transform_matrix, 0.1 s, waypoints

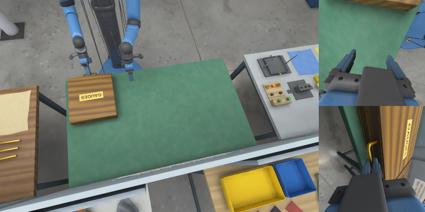R 380 -189 52, 68 1 -74, 74 2 68, 10. L 479 115 134, 20 0 -98, -98 -1 -20, 92. Base. Camera 1100 120 1166, -32 13 -94, 20 98 7
right matrix: -0.019 0.735 0.678 0.380 1.000 0.015 0.012 -0.189 -0.002 0.678 -0.735 0.052; gripper: 0.010
left matrix: 0.007 -0.979 0.204 0.479 -1.000 -0.007 -0.001 0.115 0.002 -0.204 -0.979 0.134; gripper: 0.092
base: 0.000 0.000 0.000

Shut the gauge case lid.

right matrix: -0.015 0.745 0.667 0.379 1.000 0.019 0.002 -0.195 -0.011 0.667 -0.745 0.046; gripper: 0.024
left matrix: 0.007 -0.979 0.204 0.480 -1.000 -0.007 0.002 0.113 0.000 -0.204 -0.979 0.134
base: 0.000 0.000 -0.001
